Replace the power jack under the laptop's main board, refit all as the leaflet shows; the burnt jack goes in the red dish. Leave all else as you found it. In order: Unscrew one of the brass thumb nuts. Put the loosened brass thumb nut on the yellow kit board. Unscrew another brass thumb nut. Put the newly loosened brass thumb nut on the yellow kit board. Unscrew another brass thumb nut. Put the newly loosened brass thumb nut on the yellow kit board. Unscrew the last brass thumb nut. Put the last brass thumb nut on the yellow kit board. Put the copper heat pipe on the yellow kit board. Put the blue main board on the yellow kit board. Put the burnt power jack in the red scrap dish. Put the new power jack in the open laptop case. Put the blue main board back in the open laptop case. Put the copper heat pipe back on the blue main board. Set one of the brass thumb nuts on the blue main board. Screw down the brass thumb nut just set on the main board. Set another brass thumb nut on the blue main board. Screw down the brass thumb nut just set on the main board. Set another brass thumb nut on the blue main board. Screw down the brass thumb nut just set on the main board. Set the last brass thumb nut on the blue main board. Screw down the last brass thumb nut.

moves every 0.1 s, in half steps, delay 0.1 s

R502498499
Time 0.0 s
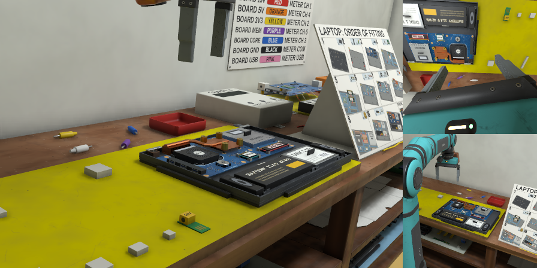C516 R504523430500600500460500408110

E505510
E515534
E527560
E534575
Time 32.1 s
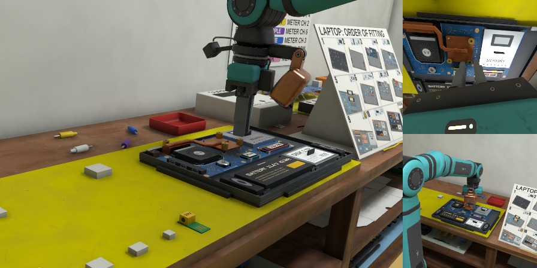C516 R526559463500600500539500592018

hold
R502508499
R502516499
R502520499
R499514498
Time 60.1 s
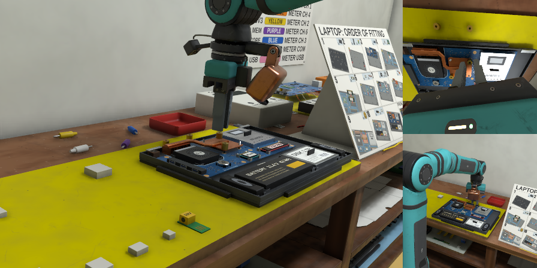C516 R516561470500600500539500592018

R501512497
hold
hold
hold
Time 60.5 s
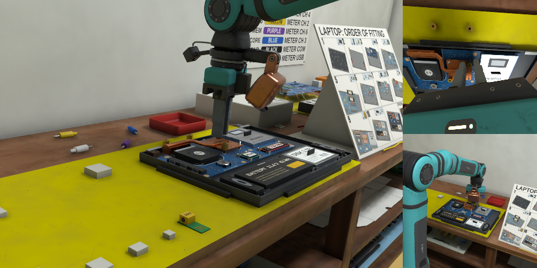C516 R516563470500600500539500592018

R502496499500500500481
hold
hold
hold
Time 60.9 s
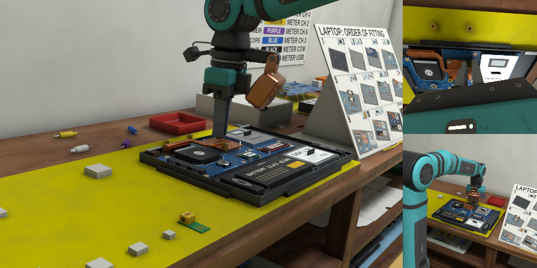C516 R516563470500600500539500592010

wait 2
R502498499500462500500
R502498499500424500500
R502498499500388500500
R502498500500374500500
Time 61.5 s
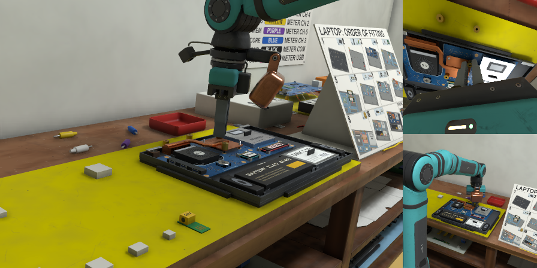C516 R516563470500600499493501600010

R502498500502368500500
R500498498502366500500
R501498498502364501500
R501498498500364500500
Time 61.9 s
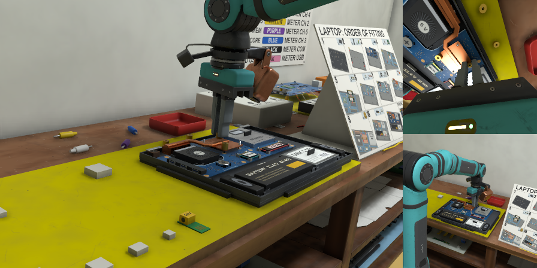C516 R516563470500600500429500570010

R501498499500364500500
R502498499500364500500
R502498499500364500500
R502498498500364500500
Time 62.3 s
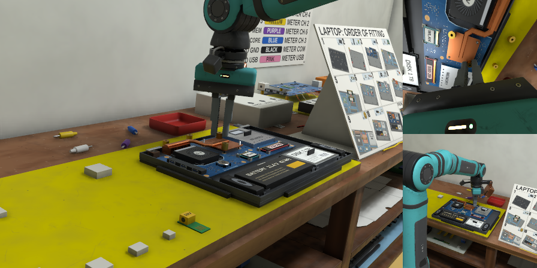C516 R516563470500600500401500483010

R502498498500364500500
R502498499500364500500
R503498499500364500500
R501498498499366502500
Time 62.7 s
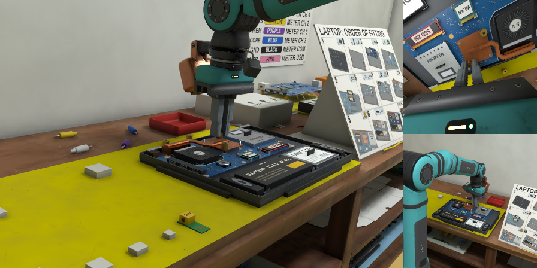C516 R516563470500600500438500422010

R502498499498366501500
R502498499500364500500
R502498499500364500500
R502498498500364500500
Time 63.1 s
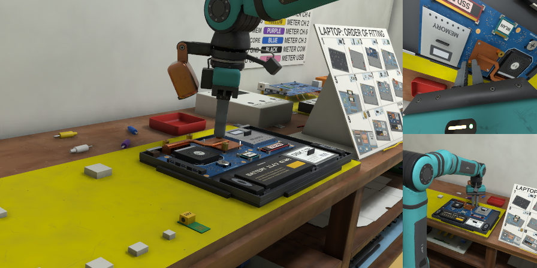C516 R516563470500600500527500404010

R502498498500364500500
R503498499500364500500
R503498499500364500500
R503498500500366500500
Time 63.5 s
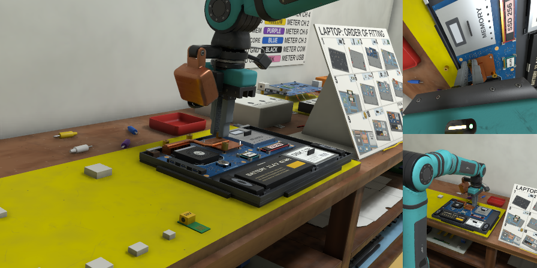C516 R516563470499600500589500455010

R502498499502366499500
R502498499502366499500
R502498500502372498500
R502498500500388498510
